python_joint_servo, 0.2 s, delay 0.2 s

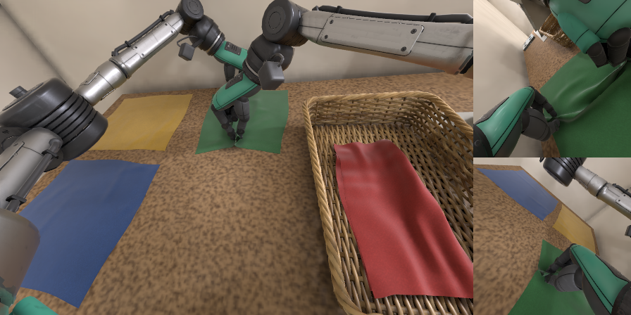R joints 117 1 -91 66 118 -62 -40, 535 189 815, 0 0 -100, -18 98 0, 0, tips 16 41 125, 20 53 126, 7 45 63, -10 43 56, -22 42 51. L joints 106 39 -72 56 109 -77 -68, 710 229 814, 14 3 -99, -18 98 0, 0, tips 15 -35 123, 16 -55 124, 7 -45 64, -10 -42 57, -22 -42 52. Torso joints 82. Base. Head 22 28. Camera 242 34 1096, 59 33 -74, 35 -93 -14
right.servo_j([2.037, 0.013, -1.582, 1.149, 2.062, -1.087, -0.705])
right.gripper.move(0.000)
right.move_thumb(0.016, 0.041, 0.125)
right.move_index(0.020, 0.053, 0.126)
right.move_middle(0.007, 0.045, 0.063)
right.move_ring(-0.010, 0.043, 0.056)
right.move_little(-0.022, 0.042, 0.051)
left.servo_j([1.858, 0.686, -1.263, 0.974, 1.900, -1.346, -1.190])
left.gripper.move(0.000)
left.move_thumb(0.015, -0.035, 0.123)
left.move_index(0.016, -0.055, 0.124)
left.move_middle(0.007, -0.045, 0.064)
left.move_ring(-0.010, -0.042, 0.057)
left.move_little(-0.022, -0.042, 0.052)
torso.move(0.082)
base.move(0.000, 0.000, 0.000)
head.move(0.386, 0.488)

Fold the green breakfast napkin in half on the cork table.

right.servo_j([2.036, 0.013, -1.583, 1.148, 2.062, -1.087, -0.706])
right.move_thumb(0.016, 0.054, 0.120)
right.move_index(0.019, 0.038, 0.121)
right.move_little(-0.021, 0.042, 0.051)
left.servo_j([1.880, 0.641, -1.258, 0.898, 1.912, -1.403, -1.187])
left.gripper.move(0.029)
left.move_thumb(0.015, -0.017, 0.124)
left.move_index(0.015, -0.078, 0.125)
left.move_middle(0.006, -0.043, 0.073)
left.move_ring(-0.010, -0.040, 0.065)
left.move_little(-0.021, -0.040, 0.057)
head.move(0.385, 0.488)
